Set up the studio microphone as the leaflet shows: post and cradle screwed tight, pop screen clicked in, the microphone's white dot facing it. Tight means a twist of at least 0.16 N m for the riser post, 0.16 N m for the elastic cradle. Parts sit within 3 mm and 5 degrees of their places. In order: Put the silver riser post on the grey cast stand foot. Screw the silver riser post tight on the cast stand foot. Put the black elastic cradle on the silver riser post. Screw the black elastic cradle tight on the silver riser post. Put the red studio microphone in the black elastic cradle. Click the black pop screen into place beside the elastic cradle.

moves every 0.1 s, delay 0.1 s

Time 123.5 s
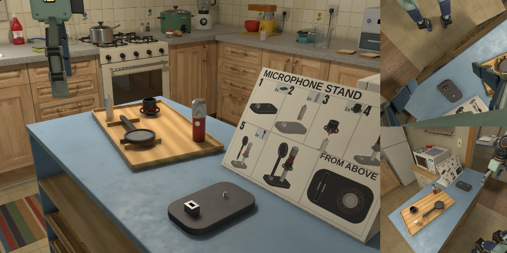C522 R443543414500600500476500597138e365446387

hold
B501502502
B504506507
B507511514
B511517521
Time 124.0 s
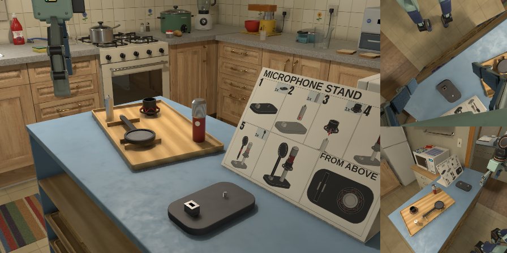C522 R443543416500600500475500597138e365446388

B515523527
B517527532
B519531537
B521534541
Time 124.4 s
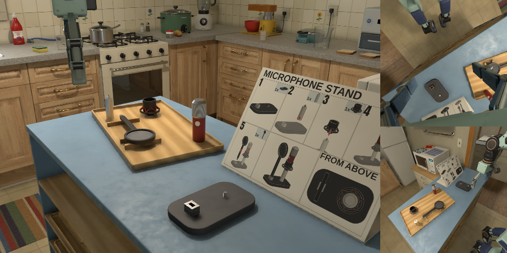C522 R444543434500600500468500595138e368446400

B522536543
B522537544
B522537544
B522536543
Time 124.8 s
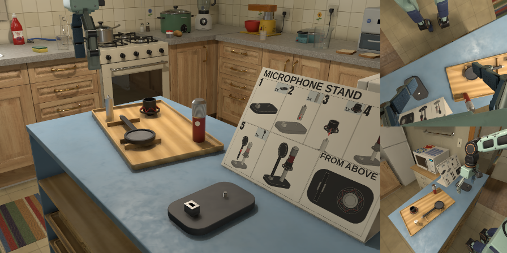C522 R440543467500600500454500589138e370446420

B520533540
B518530537
B517527533
B514522527
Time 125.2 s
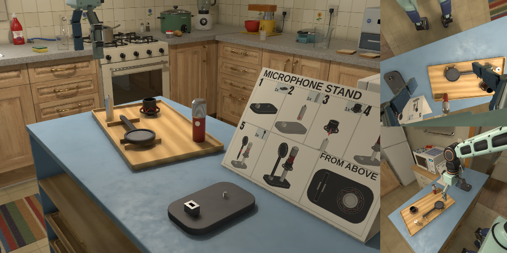C522 R434543494500600500444500583138e370446439

B511517520
B507512514
B504506507
hold
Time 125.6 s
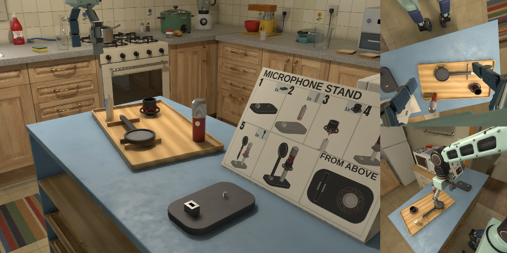C522 R430543507500600500439500579138e369446450

hold
hold
hold
hold
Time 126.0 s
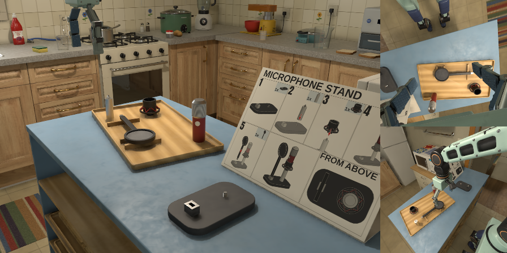C522 R430543507500600500439500579138e369446450

hold
R499502511500497500460
R499506524500494500460
R499516538500489500460
R498526547500484500460
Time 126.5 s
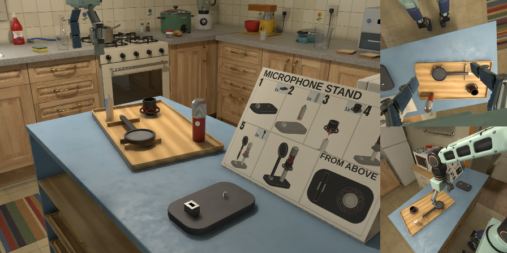C522 R429544511500600500436500577126e372446452

R497533552500479500460
R497536555501476500460
R497537554502475500469
R497538554502474500500
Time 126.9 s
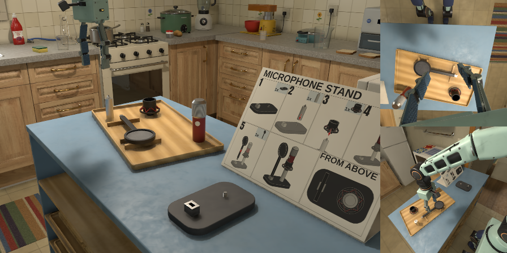C522 R429558533499600499416500555070e387453465

R497539553501474499500
R497539552501476499500
R497538549502479499500
R498535543502483499500
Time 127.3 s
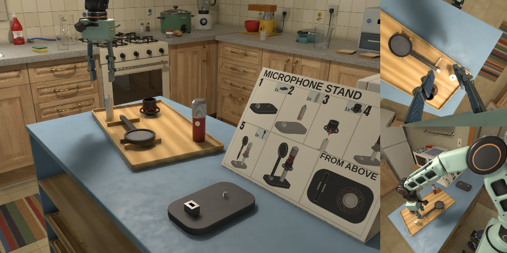C522 R428572553499600499403500524054e401466483

R499527532501488500500
R500518522501493500500
R501508511
R500502502
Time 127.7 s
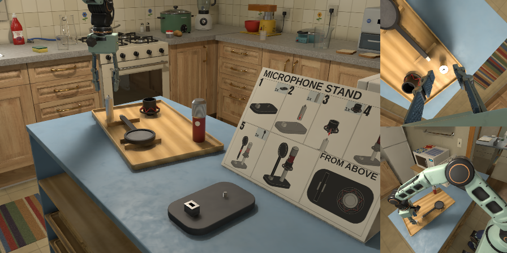C522 R427586570499600499400499502054e406479495

hold
hold
hold
hold
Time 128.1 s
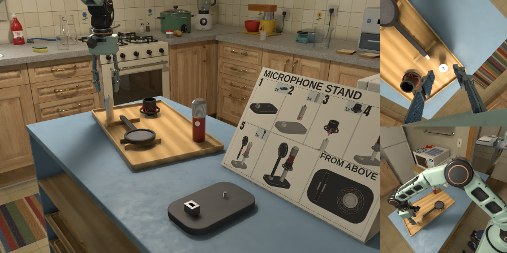C522 R427587571500600500400500501054e406479495

R501512501500503500500
R501525501500506500500
R501532501500506500500
R500530500501506500500
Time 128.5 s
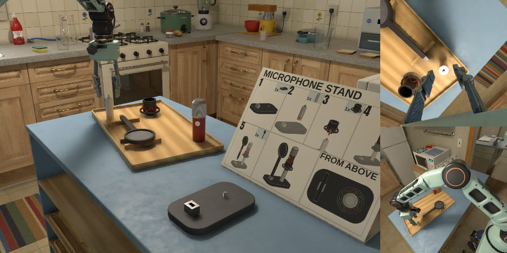C522 R427594572500600500400500506054e406481497

R500524499
R499516500
R500507500500500499500
R500502500
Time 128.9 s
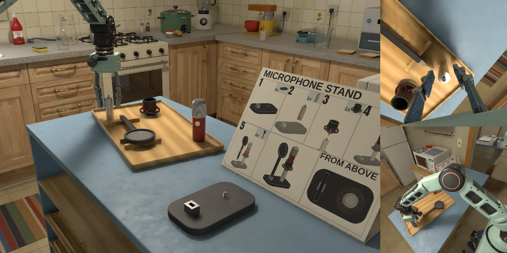C522 R427604572500600500401500510054e408485500

hold
R500500500500500500460
R500500500500500500460
R500500500500500500460
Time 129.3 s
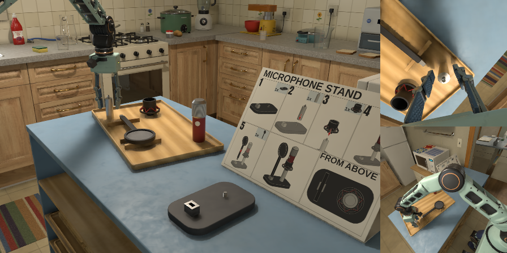C522 R427604572500600500401500511050e407485500

R500500500500500500460
R500500500500500500468
hold
hold
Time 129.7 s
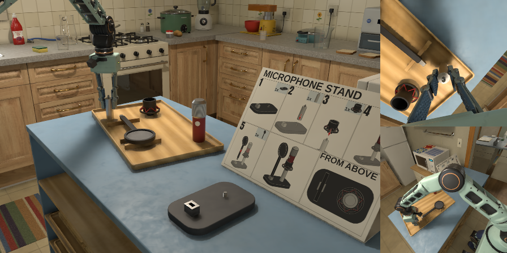C522 R427604572500600500401500511027e407485500

hold
R500493500
R501485500
R501476499
R502471498
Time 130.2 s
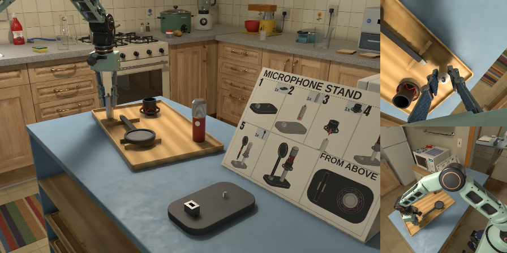C522 R427601572500600500401500511027e407484500

R502475497
R502482498
R501491499
hold
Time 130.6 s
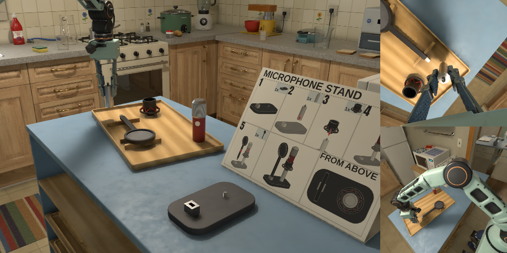C522 R428591571500600500401500510027e405479496

hold
hold
R507498490500498500500
R515495478500495500500e509492482
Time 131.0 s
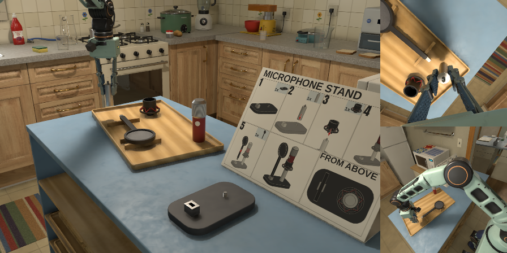C522 R428590570500600500401500510027e405479496

R524494464500492500500e513488472
R531495455500489500500
R535496449500485501500
R536497446499483501500
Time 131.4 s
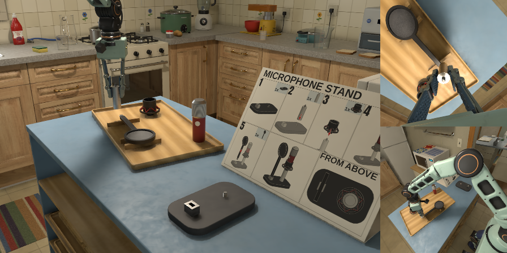C522 R439588554500600501400501496027e410474485

R538498444499482500500
R537499445499481500500
R537499445500480500500
R537500445500479499500
